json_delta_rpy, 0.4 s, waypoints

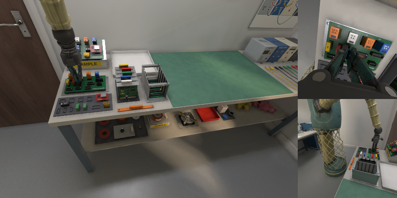R 781 -124 76, 0 0 -100, 13 -99 0, 11. Base. Camera 112 -412 580, 69 -13 -71, -9 -99 9

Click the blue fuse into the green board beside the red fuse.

{"arm": {"position": {"x": 0.3, "y": -0.4, "z": -3.9}, "rotation": {"roll": 0.0, "pitch": -0.1, "yaw": 0.0}, "grip": 0.00}, "base": {"forward": 0.1, "left": 0.0, "turn_left": 0.0}}
